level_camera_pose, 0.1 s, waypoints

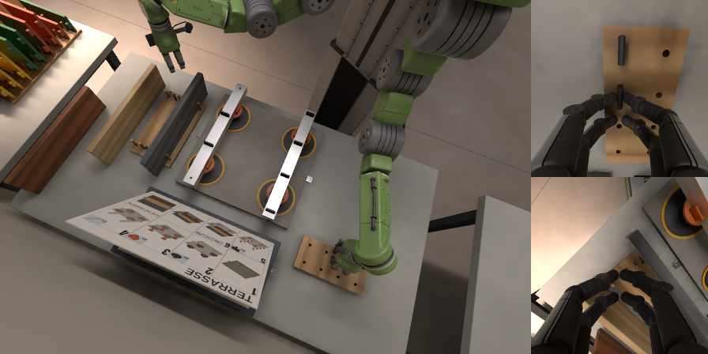R -275 712 660, -1 100 1, 46 1 -89, 0, tips 19 -8 146, 18 8 147, -18 9 147, -18 -9 147. L 297 854 25, 0 100 0, -38 0 -92, 6, tips 19 11 147, 18 -11 147, -18 -10 147, -18 11 146. Base. Camera 1691, 5 94 33, 100 -6 0
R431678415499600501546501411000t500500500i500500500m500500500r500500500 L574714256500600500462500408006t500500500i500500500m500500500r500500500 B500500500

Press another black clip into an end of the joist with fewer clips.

Rt500504498i500493497m500494498r500506498 L574714256500600500462500408007t500501500i500501500m500506500r500494500
